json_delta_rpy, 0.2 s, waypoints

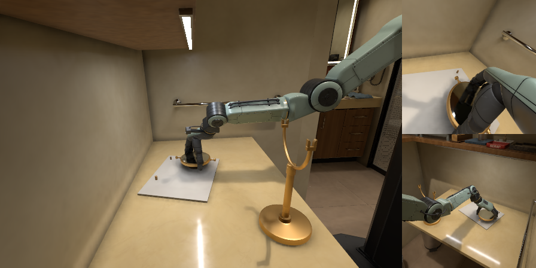R 782 -269 40, 12 -2 -99, 20 -98 5, 115, tips 20 -14 146, 27 128 148, 5 127 149, -16 124 145. Base. Camera 884 500 426, -17 -93 -33, -98 19 -4

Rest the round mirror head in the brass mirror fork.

{"arm": {"position": {"x": 0.5, "y": -0.1, "z": 11.0}, "rotation": {"roll": 0.1, "pitch": 0.1, "yaw": 0.0}, "grip": 0.93, "thumb": {"thumb_x": 0.4, "thumb_y": 24.1, "thumb_z": 3.7}, "index": {"index_x": -1.0, "index_y": -18.0, "index_z": 4.7}, "middle": {"middle_x": 0.1, "middle_y": -9.4, "middle_z": 1.3}, "ring": {"ring_x": 0.0, "ring_y": -4.8, "ring_z": 1.0}}, "base": {"forward": -0.1, "left": 0.0, "turn_left": 0.0}}
